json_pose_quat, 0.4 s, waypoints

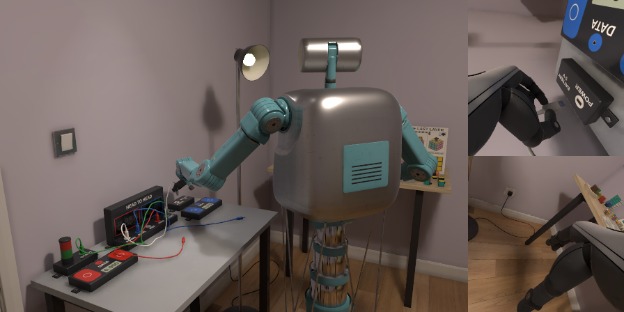R 367 -360 -12, 0 0 -100, 100 0 0, 96, tips 15 -12 123, 21 106 124, 4 106 125. L 622 422 93, 48 47 -74, -69 72 2, 5, tips 19 -33 107, 18 -60 108, 7 -45 62. Base. Camera -1035 806 657, 90 -37 -23, -38 -92 -1
{"right": {"position": [0.367, -0.360, -0.012], "rotation": [0.000, 0.707, 0.707, -0.001], "gripper": 0.096, "thumb": [0.015, -0.012, 0.123], "index": [0.021, 0.106, 0.124], "middle": [0.004, 0.106, 0.125]}, "left": {"position": [0.622, 0.422, 0.093], "rotation": [0.335, -0.343, 0.866, 0.141], "gripper": 0.005, "thumb": [0.019, -0.033, 0.107], "index": [0.018, -0.060, 0.108], "middle": [0.007, -0.045, 0.062]}, "base": [0.000, 0.000, 0.000]}

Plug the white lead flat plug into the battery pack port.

{"left": {"position": [0.631, 0.424, 0.068], "rotation": [0.374, -0.304, 0.859, 0.171], "gripper": 0.000, "thumb": [0.020, -0.058, 0.089], "index": [0.024, -0.036, 0.090]}}
